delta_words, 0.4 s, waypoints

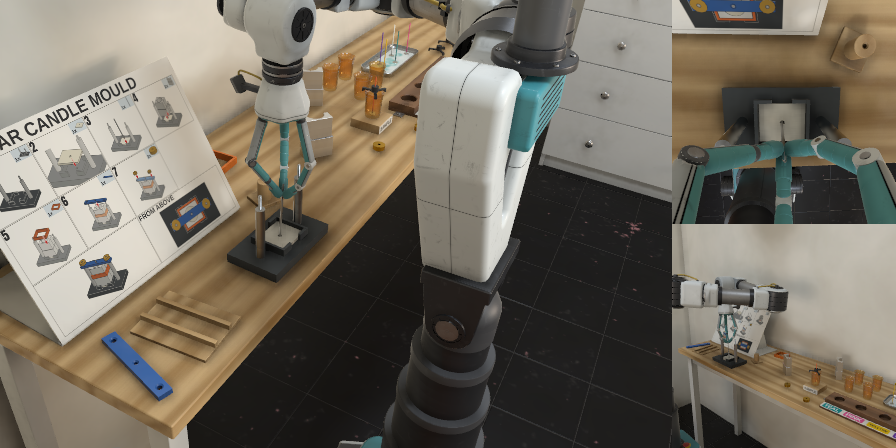R -51 598 904, 1 100 3, 86 -3 51, 0, tips 0 -7 199, 6 4 199, -6 3 199. Base. Camera 718, 4 59 81, 100 -6 0

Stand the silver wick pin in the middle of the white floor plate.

R up 15 away 1 open 3t500498500i502501500m499500500
